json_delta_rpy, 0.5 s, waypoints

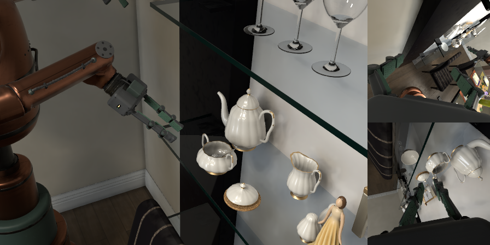R 453 -619 156, 61 -49 -62, 75 62 24, 32. L 546 59 305, 32 -68 -66, -67 -65 35, 138. Camera 62 -1468 777, 38 75 -54, 89 -45 0

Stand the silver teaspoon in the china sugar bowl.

{"done": true}
